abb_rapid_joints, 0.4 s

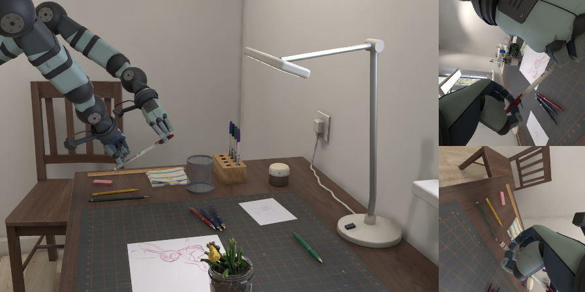R joints 135 10 28 113 1 3 -86, 499 -31 128, 41 -13 -90, 10 99 -10, 0, tips 15 30 90, 16 44 91, 5 38 53, -9 36 47. L joints 126 1 21 80 -25 -13 -78, 613 -37 190, 47 -14 -87, 0 99 -16, 0, tips 14 -30 90, 16 -46 91, 5 -38 53, -9 -37 47. Torso joints 656. Camera 463 -1209 563, 23 92 -31, 97 -24 1
T_ROB_R: MoveAbsJ [134.6,9.7,28.2,113.0,0.5,2.7,-86.5], vmax, fine, tool0;
T_ROB_R: g_MoveTo 0.0;
T_ROB_R: Set_thumb [15.0,30.5,89.6];
T_ROB_R: Set_index [16.0,44.3,91.0];
T_ROB_R: Set_middle [5.5,37.8,52.9];
T_ROB_R: Set_ring [-8.6,36.5,46.7];
T_ROB_L: MoveAbsJ [125.9,1.2,20.6,79.8,-25.0,-12.7,-78.2], vmax, fine, tool0;
T_ROB_L: g_MoveTo 0.0;
T_ROB_L: Set_thumb [14.1,-29.6,89.6];
T_ROB_L: Set_index [15.8,-45.7,91.5];
T_ROB_L: Set_middle [5.3,-37.5,53.1];
T_ROB_L: Set_ring [-8.8,-36.6,46.7];
Set_torso [656.2];

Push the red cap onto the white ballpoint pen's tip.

T_ROB_R: MoveAbsJ [134.5,9.6,28.2,113.0,0.5,2.8,-86.5], vmax, fine, tool0;
T_ROB_R: Set_thumb [16.4,41.6,84.3];
T_ROB_R: Set_index [18.9,31.4,81.0];
T_ROB_R: Set_ring [-8.6,36.5,46.6];
T_ROB_L: MoveAbsJ [126.4,1.8,21.1,82.6,-24.3,-11.0,-79.6], vmax, fine, tool0;
T_ROB_L: g_MoveTo 0.3;
T_ROB_L: Set_thumb [17.3,-48.1,78.9];
T_ROB_L: Set_index [19.6,-27.9,78.3];
T_ROB_L: Set_middle [5.3,-37.6,53.1];
T_ROB_L: Set_ring [-8.8,-36.6,46.6];
